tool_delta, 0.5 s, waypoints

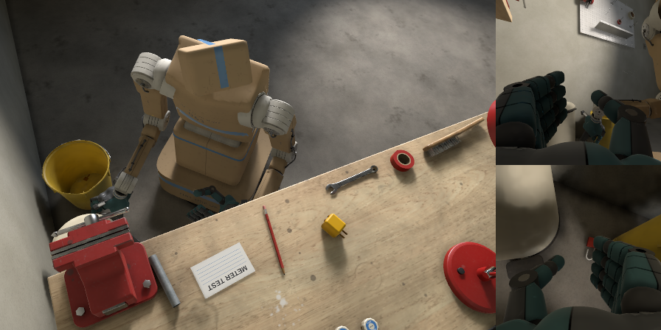R -446 1571 605, -43 88 -18, -64 -15 75, 54, tips 0 -42 181, 43 39 184, 14 39 184, -14 39 184, -43 39 184. L -30 1250 542, -90 -44 0, 0 0 100, 50, tips 0 39 180, 43 -36 184, 14 -36 184, -14 -36 184, -43 -36 184. Camera 1707, 11 86 50, 99 -13 0

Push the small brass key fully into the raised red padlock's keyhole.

R489505542500500500499t500500500i500501501m500501501r500501501l500501501 L500500500500500500499t500500500i500500500m500500500r500500500l500500500
